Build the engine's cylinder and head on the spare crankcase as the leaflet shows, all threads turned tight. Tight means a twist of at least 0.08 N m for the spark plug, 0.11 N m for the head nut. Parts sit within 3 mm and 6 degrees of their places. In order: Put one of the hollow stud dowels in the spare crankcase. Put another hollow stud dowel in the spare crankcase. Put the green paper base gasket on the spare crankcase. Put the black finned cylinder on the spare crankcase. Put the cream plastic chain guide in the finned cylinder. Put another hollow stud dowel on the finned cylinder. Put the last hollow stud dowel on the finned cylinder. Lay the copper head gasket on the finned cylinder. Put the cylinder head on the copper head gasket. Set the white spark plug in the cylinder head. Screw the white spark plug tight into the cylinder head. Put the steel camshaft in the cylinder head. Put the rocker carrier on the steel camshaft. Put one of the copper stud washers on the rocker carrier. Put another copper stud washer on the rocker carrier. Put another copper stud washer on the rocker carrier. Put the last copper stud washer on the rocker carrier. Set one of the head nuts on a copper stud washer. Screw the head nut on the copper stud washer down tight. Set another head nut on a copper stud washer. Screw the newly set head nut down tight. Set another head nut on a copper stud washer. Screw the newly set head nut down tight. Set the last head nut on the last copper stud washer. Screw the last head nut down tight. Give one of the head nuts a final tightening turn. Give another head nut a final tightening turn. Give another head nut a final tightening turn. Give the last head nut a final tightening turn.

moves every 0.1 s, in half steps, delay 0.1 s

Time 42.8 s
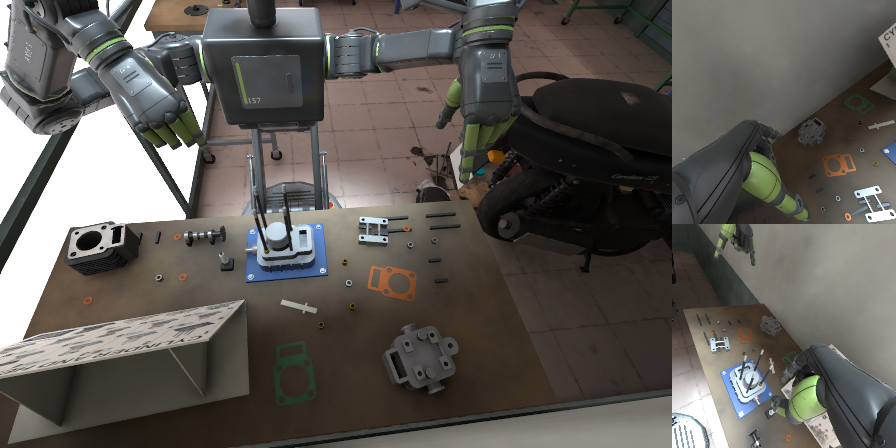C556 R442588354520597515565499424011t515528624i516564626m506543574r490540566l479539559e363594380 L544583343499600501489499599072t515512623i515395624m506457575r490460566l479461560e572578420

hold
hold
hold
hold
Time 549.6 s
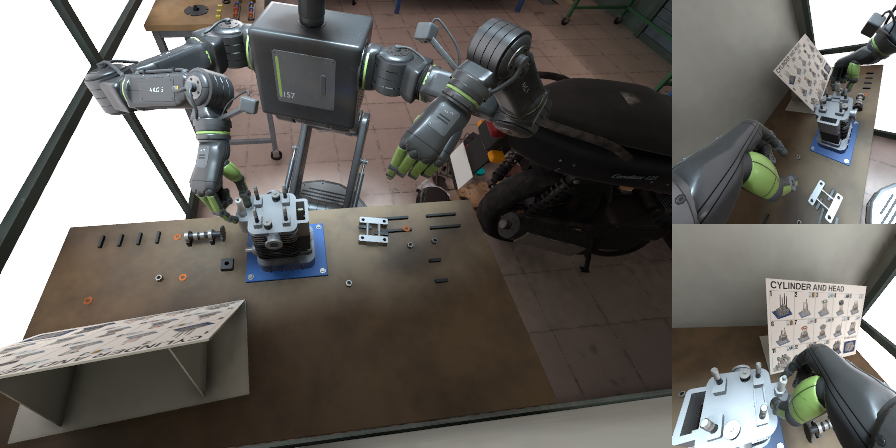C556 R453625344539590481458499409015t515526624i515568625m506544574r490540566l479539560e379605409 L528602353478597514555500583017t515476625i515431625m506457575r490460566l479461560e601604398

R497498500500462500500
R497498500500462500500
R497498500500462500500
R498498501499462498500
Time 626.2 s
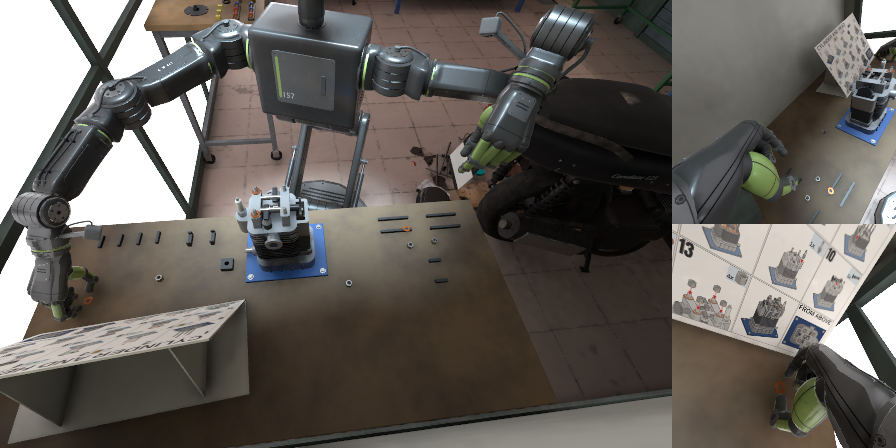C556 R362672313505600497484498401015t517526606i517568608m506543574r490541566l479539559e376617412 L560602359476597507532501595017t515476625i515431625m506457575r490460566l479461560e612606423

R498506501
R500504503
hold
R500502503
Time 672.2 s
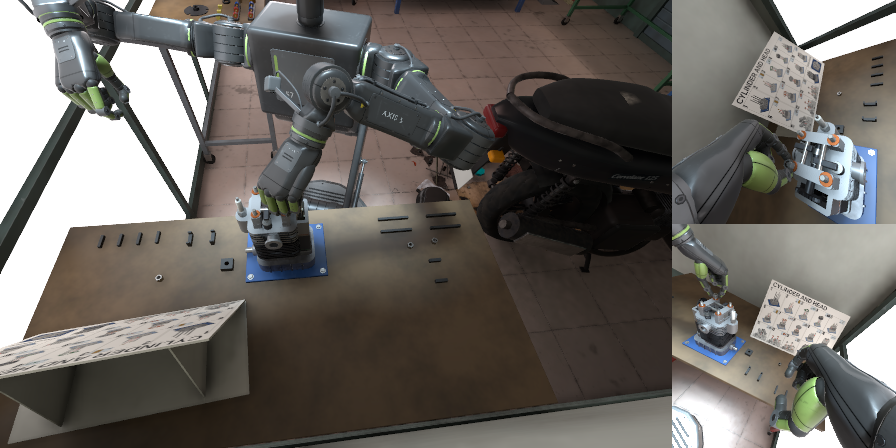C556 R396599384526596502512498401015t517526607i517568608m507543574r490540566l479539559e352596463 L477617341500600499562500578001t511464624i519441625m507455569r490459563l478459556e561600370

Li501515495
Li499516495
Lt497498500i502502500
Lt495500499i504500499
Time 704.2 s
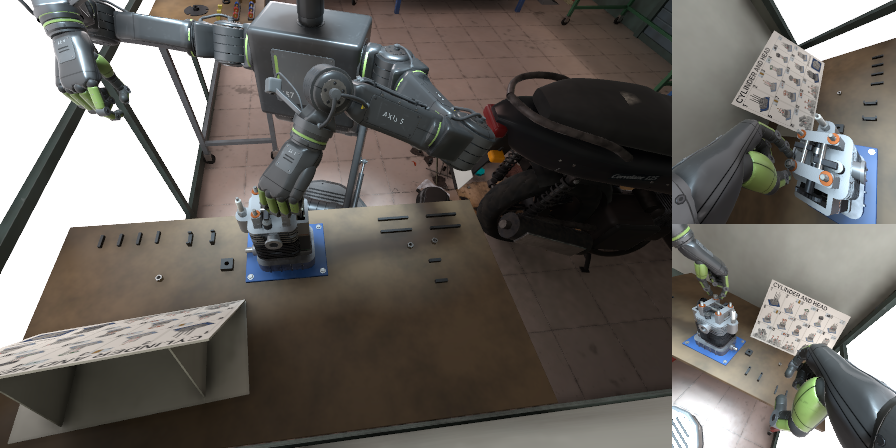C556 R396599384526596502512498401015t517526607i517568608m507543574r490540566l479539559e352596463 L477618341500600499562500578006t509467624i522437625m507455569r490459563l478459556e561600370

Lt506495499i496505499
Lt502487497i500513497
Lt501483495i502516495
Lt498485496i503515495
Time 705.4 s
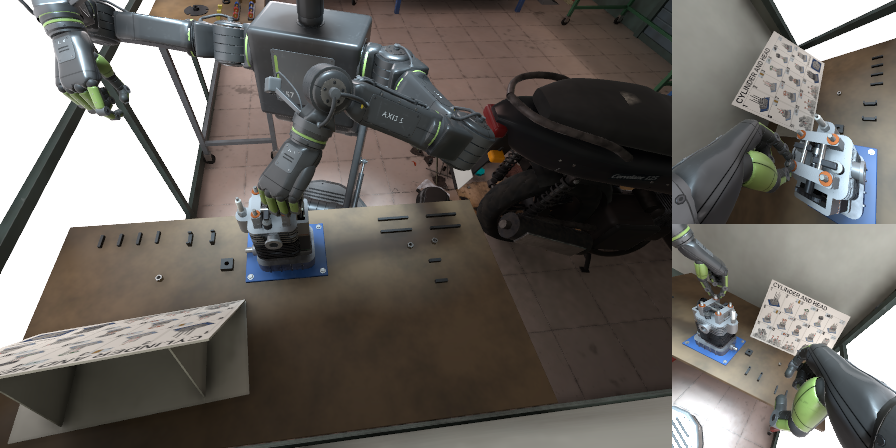C556 R396599384526596502512498401015t517526607i517568608m507543574r490540566l479539559e352596463 L477618341500600499562500578000t509462624i522442625m507455569r490459563l478459556e561600370

Lt497498499i504502499
Lt495501500i505500499
Lt496502500i504498499
Lt500504500i500496500
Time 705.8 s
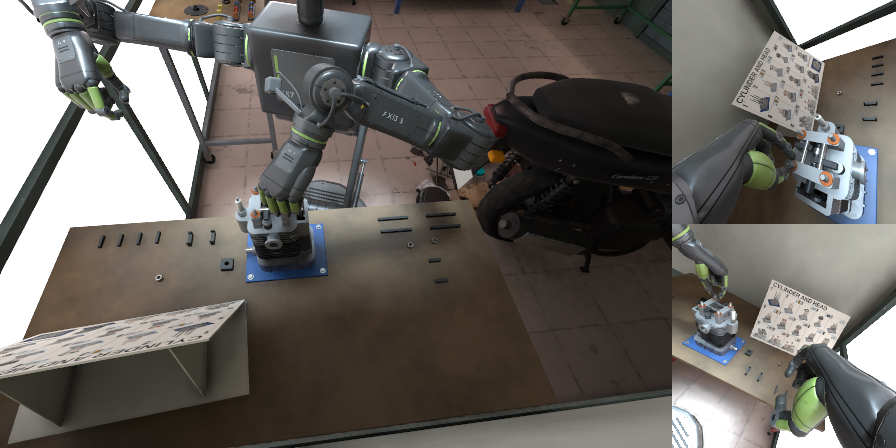C556 R396599384526596502512498401015t517526607i517568608m507543574r490540566l479539559e352596463 L477618340500600499562500578000t505461624i527443625m507455569r490459563l478459556e561600370

L502498503t506506500i494494500
Lt510507500i489494500
Lt511505500i489496500
Lt507498499i494502499
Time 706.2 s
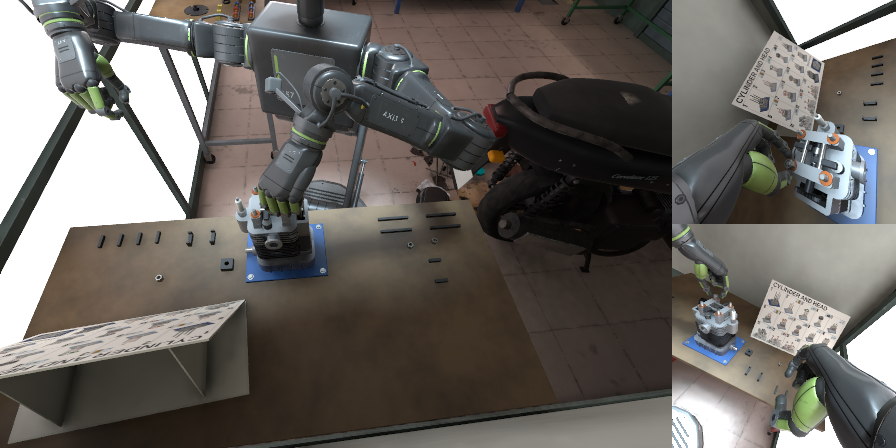C556 R396599384526596502512498401015t517526607i517568608m507543574r490540566l479539559e352596463 L477618341500600499562500578007t512468624i520436625m507455569r490459563l478459556e561600370

Lt504490498i499510498
Lt502484496i502516496
Lt498485496i502516496
hold
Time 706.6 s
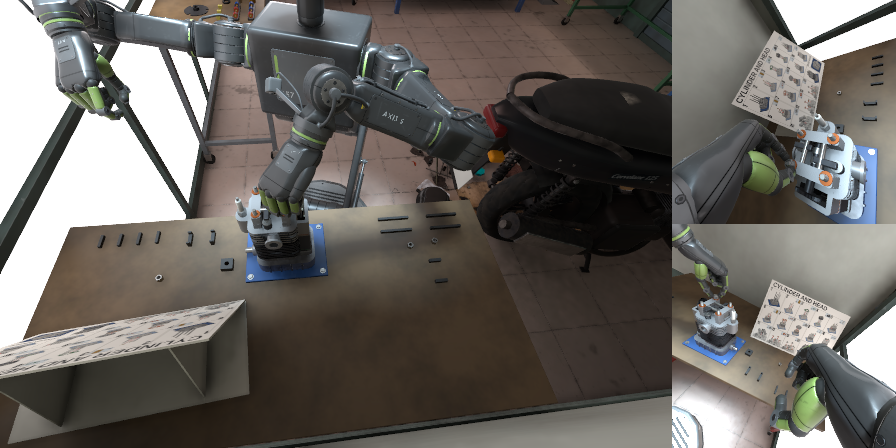C556 R396599384526596502512498401015t517526607i517568608m507543574r490540566l479539559e352596463 L477618341500600499562500578002t517464624i516440625m507455569r490459563l478459556e561600370

Lt498485495i503515495
hold
Lt500484495i504515494
Lt500483495
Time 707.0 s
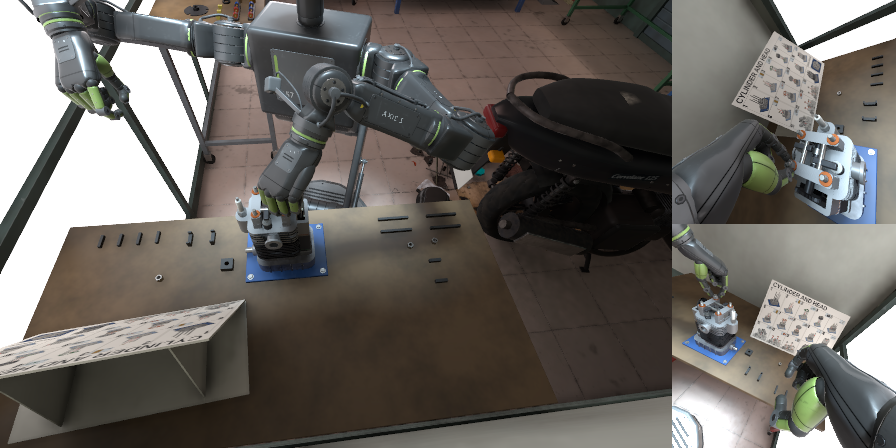C556 R396599384526596502512498401015t517526607i517568608m507543574r490540566l479539559e352596463 L477618341500600499562500578001t513464624i517441625m507455569r490459563l478459556e561600370

Lt501483496i503515495
Lt502483496i501515495
Li500515495
Lt498498500i502502500
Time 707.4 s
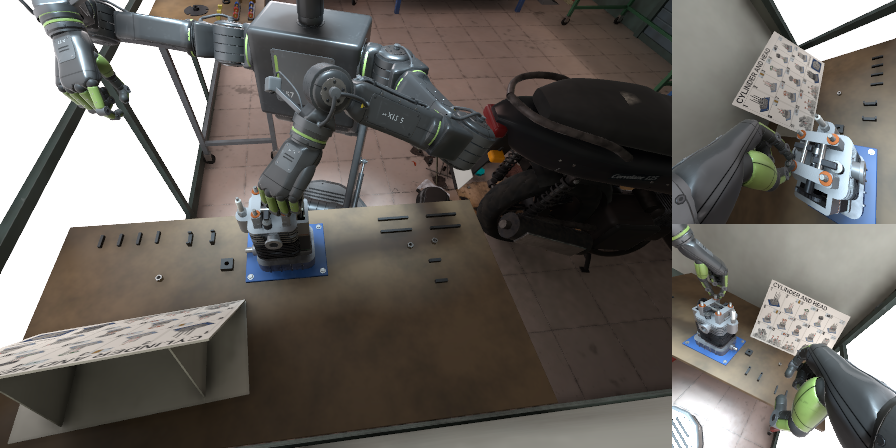C556 R396599384526596502512498401015t517526607i517568608m507543574r490540566l479539559e352596463 L477618341500600499562500578000t508461624i523443625m507455569r490459563l478459556e561600370

Lt496501500i503500500
Lt495502500i504498500
Lt498503500i502497500
Lt503506500i497495500
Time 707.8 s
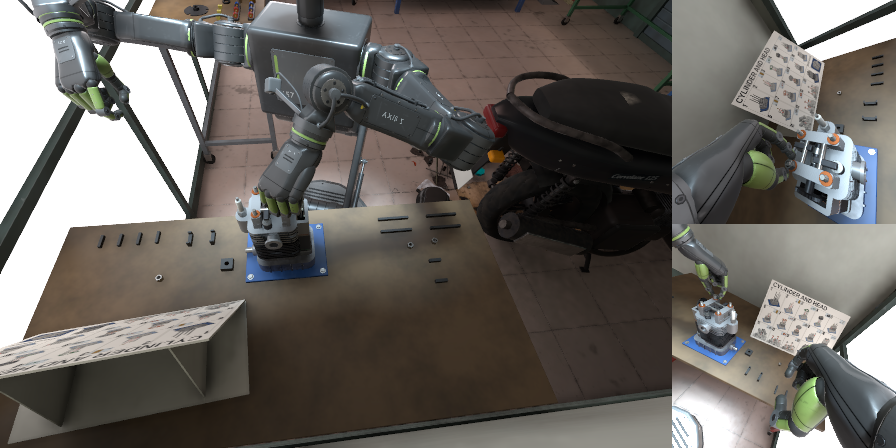C556 R396599384526596502512498401015t517526607i517568608m507543574r490540566l479539559e352596463 L477618340500600500562500578000t504462624i527442625m507455569r490459563l478459556e561600370

Lt509507500i491494500
Lt512505500i489496500
Lt510501499i492500499
Lt505493498i497507498
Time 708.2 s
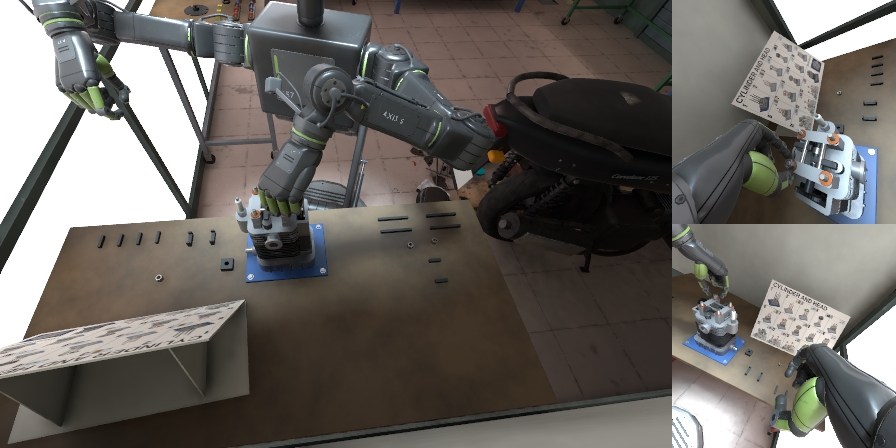C556 R396599384526596502512498401015t517526607i517568608m507543574r490540566l479539559e352596463 L477618341500600499562500578008t514468624i518436625m507455569r490459563l478459556e561600370

Lt502486497i501514497
Lt501484496i502516496
Lt497485496
Li502515495
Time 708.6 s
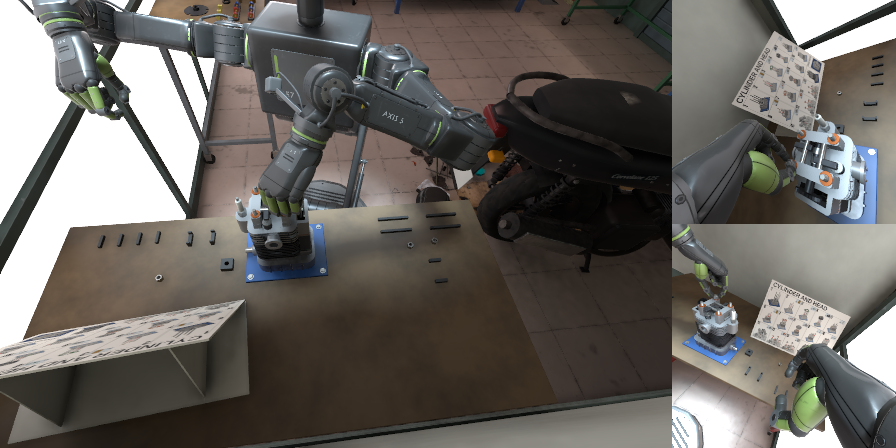C556 R396599384526596502512498401015t517526607i517568608m507543574r490540566l479539559e352596463 L477618341500600499562501578002t517464624i516440625m507455569r490459563l478459556e561600370

Lt497485495i503515494
hold
Lt500484495i504515494
Lt501483496i503515495
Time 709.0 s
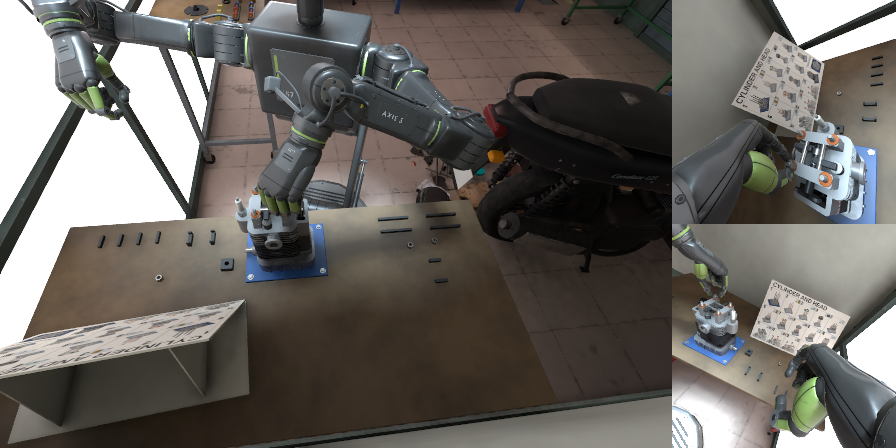C556 R396599384526596502512498401015t517526607i517568608m507543574r490540566l479539559e352596463 L477618341500600499562500578001t512464624i518441625m507455569r490459563l478459556e561600370

Lt502483496
Lt503483496i500515495
Li500516495
Lt496499500i504502500
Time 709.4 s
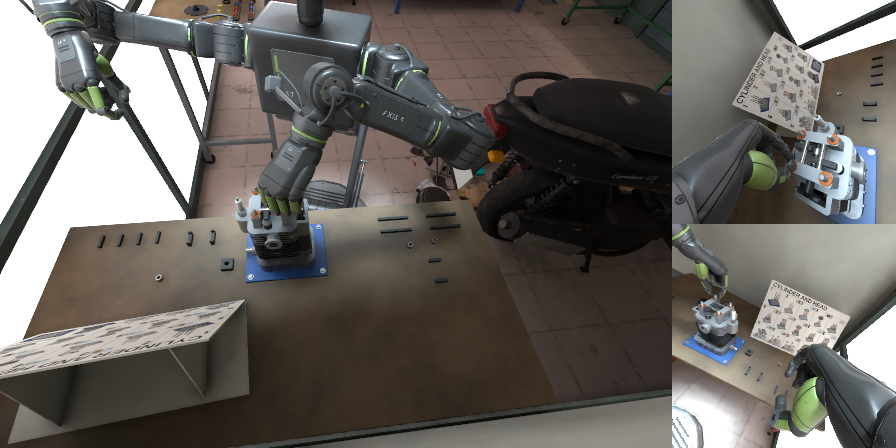C556 R396599384526596502512498401015t517526607i517568608m507543574r490540566l479539559e352596463 L477618341500600499562501578000t509461624i522442625m507455569r490459563l478459556e561600370

Lt494502500i505499500
Lt496504500i503497499
Lt501506500i499495499
Lt507507500i493494500
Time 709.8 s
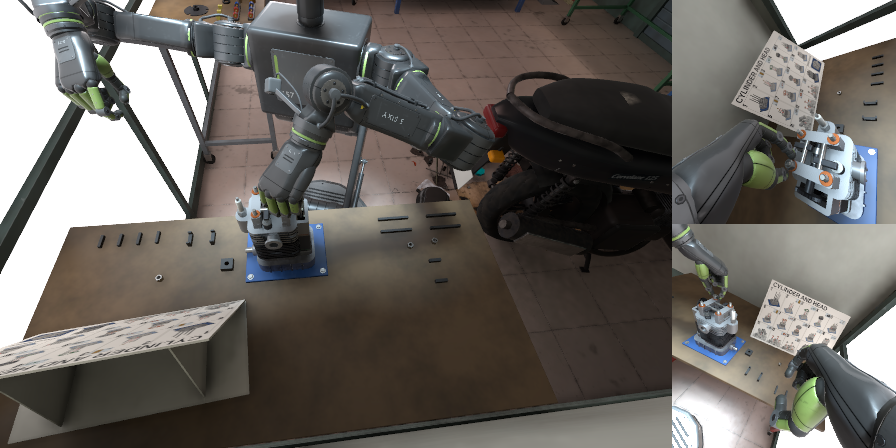C556 R396599384526596502512498401015t517526607i517568608m507543574r490540566l479539559e352596463 L477618340500600500562500578000t503462624i528442625m507455569r490459563l478459556e561600370

Lt511506500i489494500
Lt511503500i490498500
Lt507497499i495504499
Lt503489497i500512497
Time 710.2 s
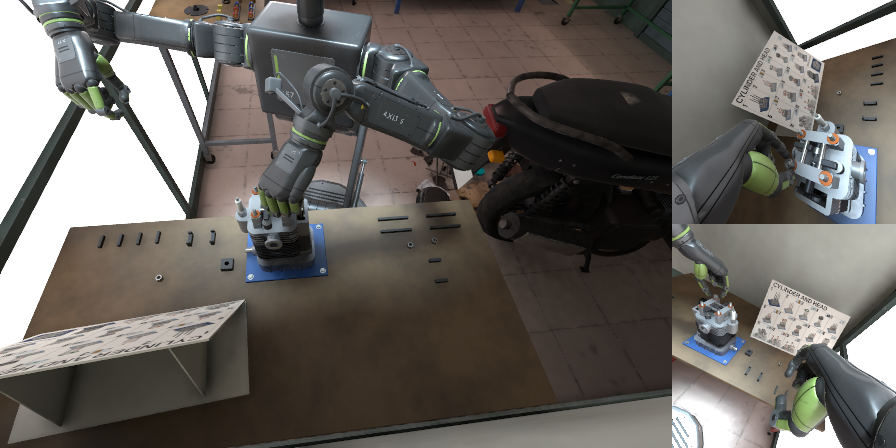C556 R396599384526596502512498401015t517526607i517568608m507543574r490540566l479539559e352596463 L477618341500600499562500578008t514468624i517436625m507455569r490459563l478459556e561600370

Lt501483496i502516496
Lt497485496i502515496
hold
Lt498485495i503515495
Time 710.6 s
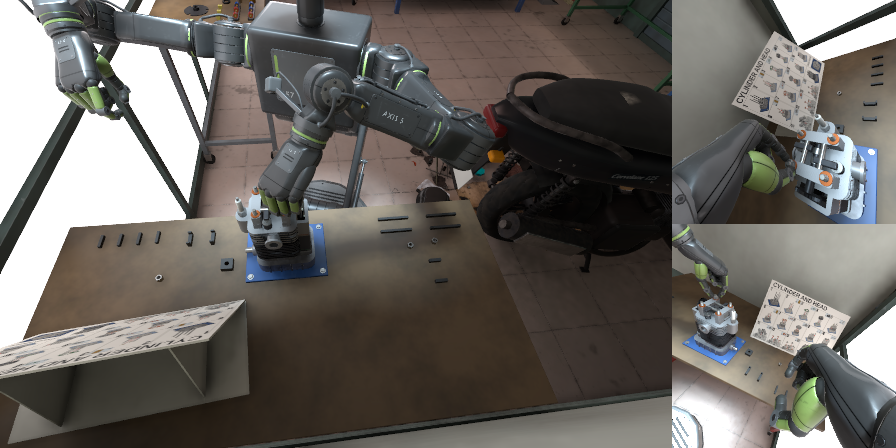C556 R396599384526596502512498401015t517526607i517568608m507543574r490540566l479539559e352596463 L477618341500600499562501578001t515464624i516440625m507455569r490459563l478459556e561600370

Lt499485495
Lt500484495i504515494
Lt500483495
Lt501483496i503515495
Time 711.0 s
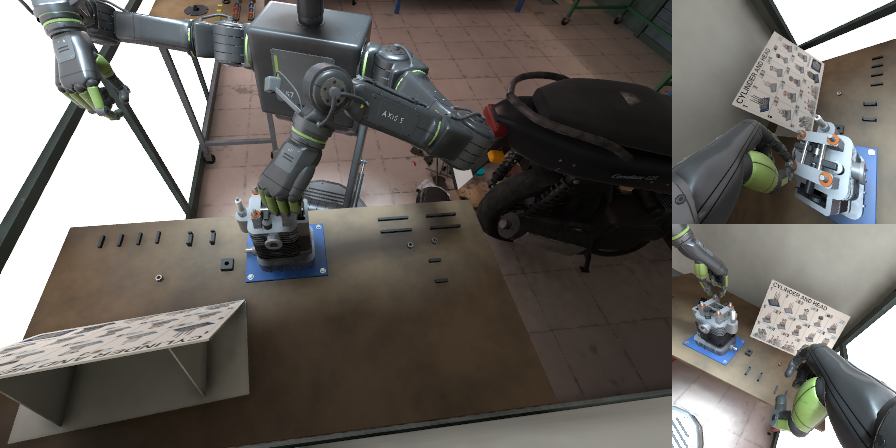C556 R396599384526596502512498401015t517526607i517568608m507543574r490540566l479539559e352596463 L477618341500600499562501578000t512463624i519441625m507455569r490459563l478459556e561600370

Lt502483496i501515495
Li500515495
Lt497499500i502502500
Lt496502500i504499500
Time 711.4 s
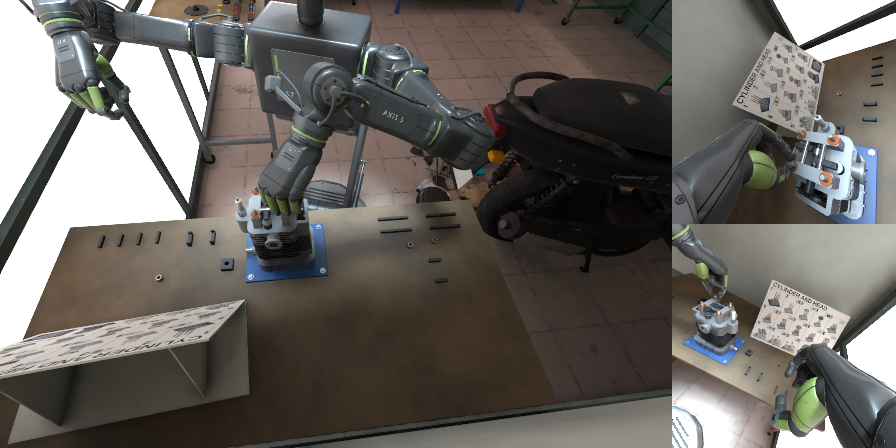C556 R396599384526596502512498401015t517526607i517568608m507543574r490540566l479539559e352596463 L477617341500600499562501578000t508459624i524444625m507455569r490459563l478459556e561600370

Lt495504500i504497500
Lt499505500i502496499
Lt505506500i496494500
Lt510506500i490494500
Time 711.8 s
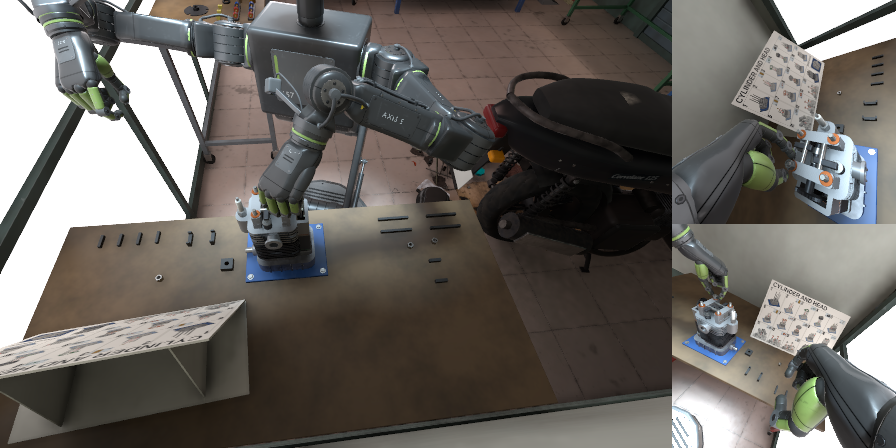C556 R396599384526596502512498401015t517526607i517568608m507543574r490540566l479539559e352596463 L477618340500600499562500578001t504463624i527441625m507455569r490459563l478459556e561600370

Lt512505500i489496500
Lt508500500i493501500
Lt504492498i498509498
Lt501485496i501515496
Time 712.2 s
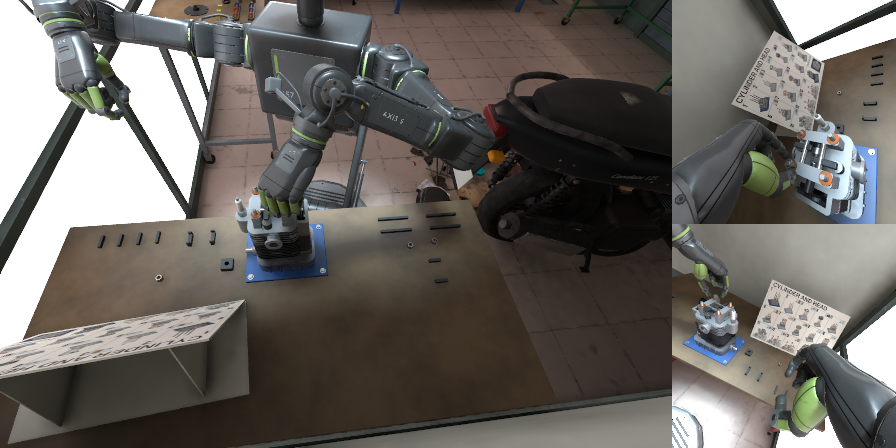C556 R396599384526596502512498401015t517526607i517568608m507543574r490540566l479539559e352596463 L477618341500600499562500578007t516467624i516437625m507455569r490459563l478459556e561600370

Lt501484496i502516496
Lt497486496i502515496
Lt498486496i503515495
Lt498485495
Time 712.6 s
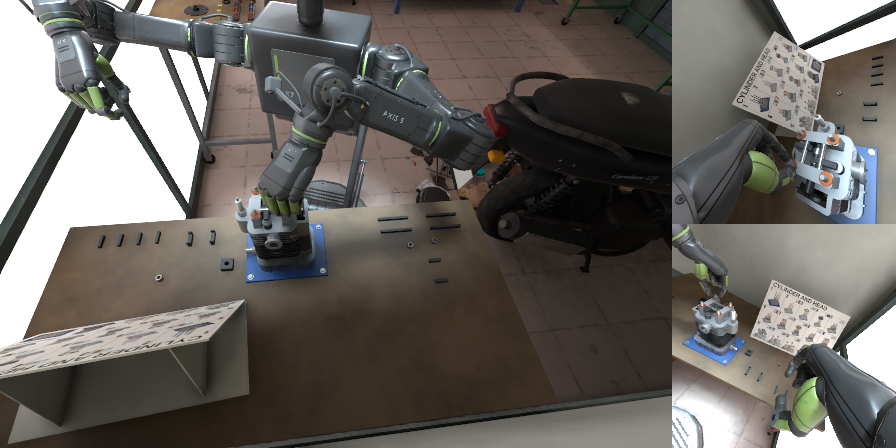C556 R396599384526596502512498401015t517526607i517568608m507543574r490540566l479539559e352596463 L477618341500600499562501578002t516464624i516441625m507455569r490459563l478459556e561600370

Lt499484495i504515494
hold
Lt501483496i503515495
Lt502483496
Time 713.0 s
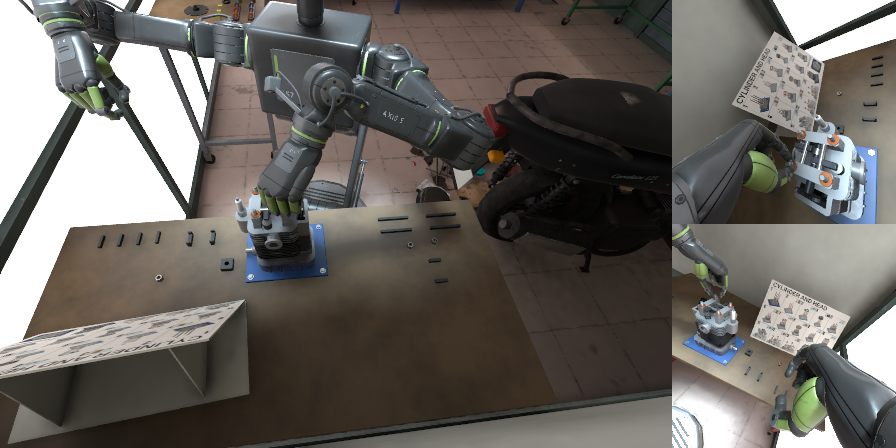C556 R396599384526596502512498401015t517526607i517568608m507543574r490540566l479539559e352596463 L477618341500600499562501578000t511463624i520442625m507455569r490459563l478459556e561600370

Li500515495
hold
Lt496501500i503500500
Lt495504501i506498500
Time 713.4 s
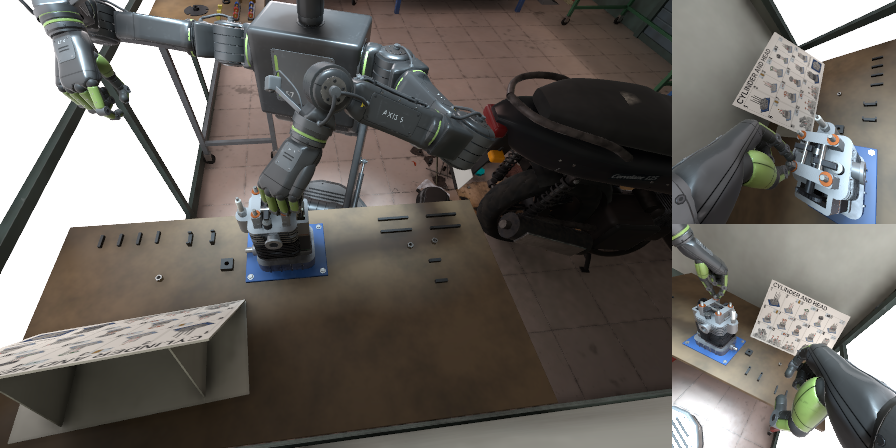C556 R396599384526596502512498401015t517526607i517568608m507543574r490540566l479539559e352596463 L477617341500600499562501578000t508458624i523444625m507455569r490459563l478459556e561600370

Lt496505501i504496500
Lt502506500i499495500
Lt508506500i492494500
L502498503t512506500i489495500
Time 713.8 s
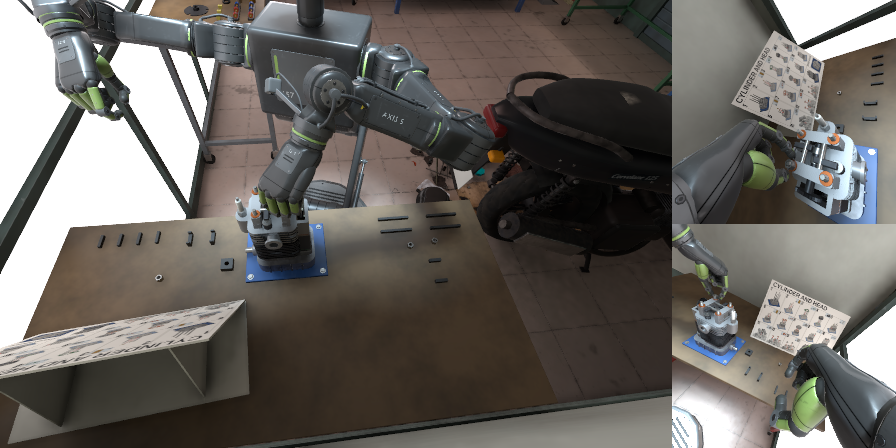C556 R396599384526596502512498401015t517526607i517568608m507543574r490540566l479539559e352596463 L477618340500600499562500578002t505464624i526440625m507455569r490459563l478459556e561600370

Lt510502500i491498500
Lt506495499i496505499
Lt502487497i500513497
Lt501484495i502517495
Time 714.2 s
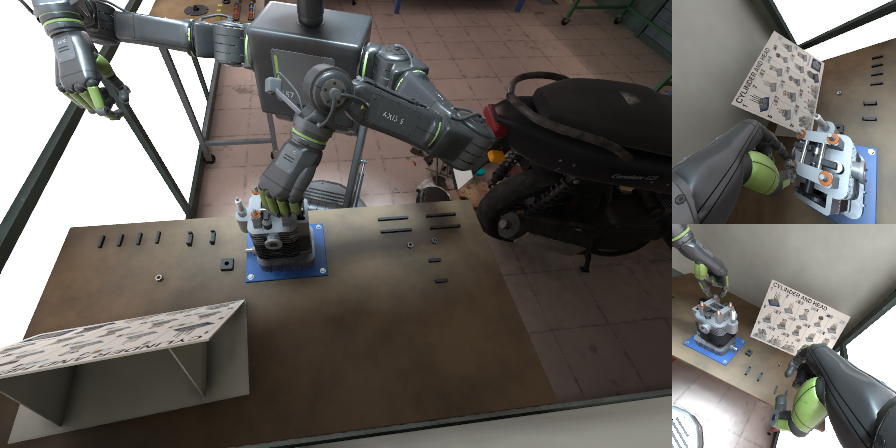C556 R396599384526596502512498401015t517526607i517568608m507543574r490540566l479539559e352596463 L477618341500600499562500578004t516466624i516439625m507455569r490459563l478459556e561600370

Lt497485495
Li503515495
Lt498485495
Lt499484495
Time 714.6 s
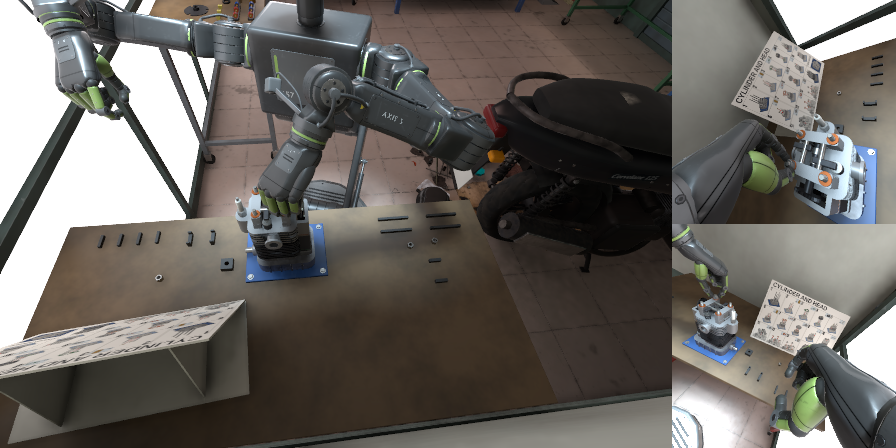C556 R396599384526596502512498401015t517526607i517568608m507543574r490540566l479539559e352596463 L477618341500600499562500578002t514464624i516441625m507455569r490459563l478459556e561600370

Li503515494
Lt500483495
Lt501483496i503516495
hold
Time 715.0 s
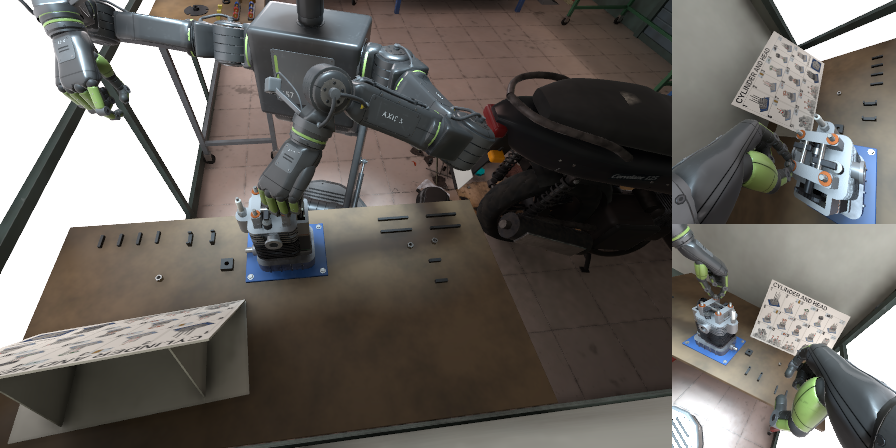C556 R396599384526596502512498401015t517526607i517568608m507543574r490540566l479539559e352596463 L477618341500600499562500578000t511463624i520441625m507455569r490459563l478459556e561600370

Lt504483496
Lt497499500i503502500
Lt495501500i505499500
Lt495502499
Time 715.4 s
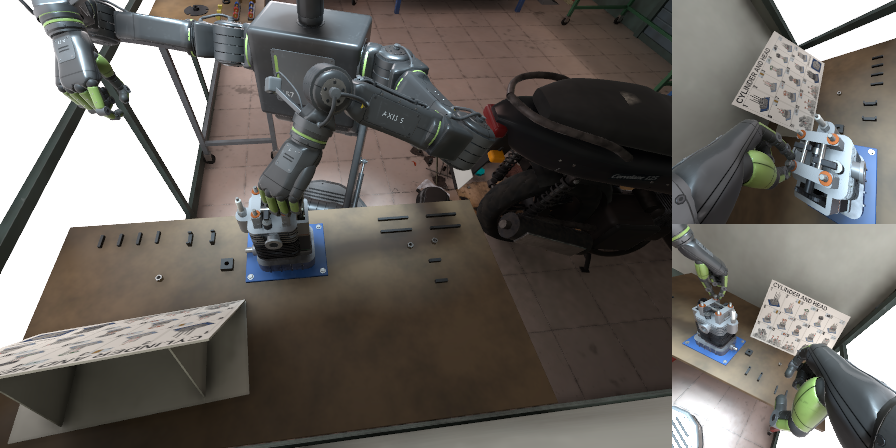C556 R396599384526596502512498401015t517526607i517568608m507543574r490540566l479539559e352596463 L477618341500600499562500578000t507461625i525443626m507455569r490459563l478459556e561600370

Lt499504499i500496499
Lt505506500i494494500
Lt511506500i490494499
Lt511504500i489496500
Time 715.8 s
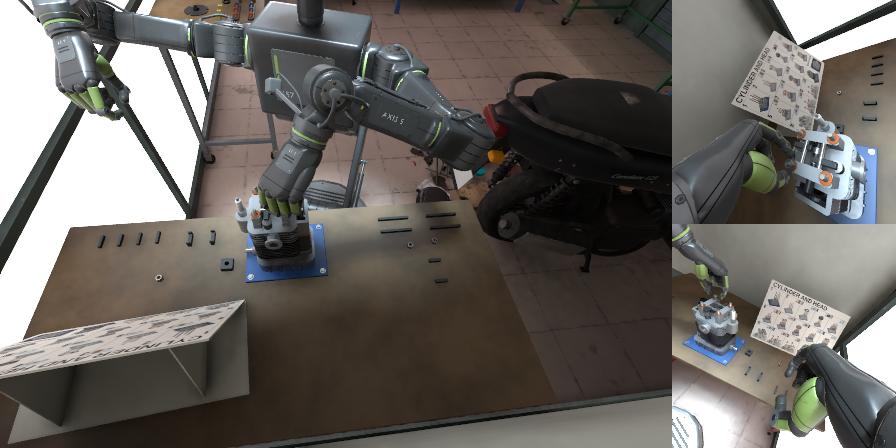C556 R396599384526596502512498401015t517526607i517568608m507543574r490540566l479539559e352596463 L477618341500600499562500578004t507466624i524438625m507455569r490459563l478459556e561600370

Lt508498499i494502499
Lt503490498i498510498
Lt502484496i502516496
Lt498485496i503516496
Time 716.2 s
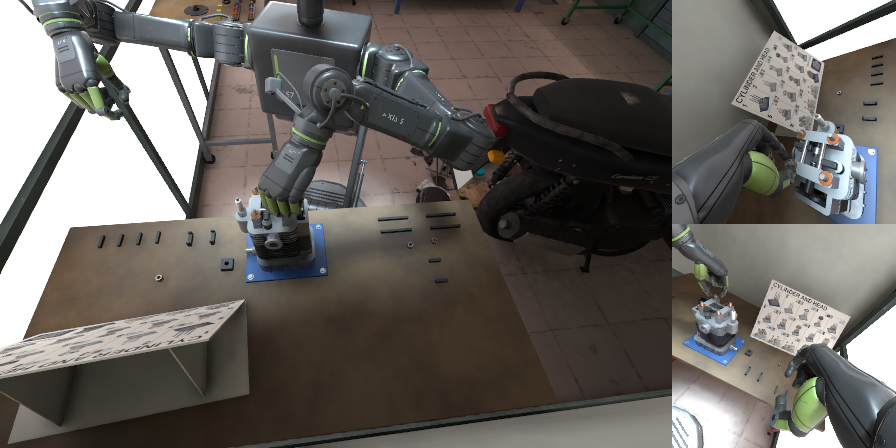C556 R396599384526596502512498401015t517526607i517568608m507543574r490540566l479539559e352596463 L477618341500600499562500578003t516465624i516439624m507455569r490459563l478459556e561600370

hold
Lt498486496
Lt499485495i502515494
Lt500484495i502515494
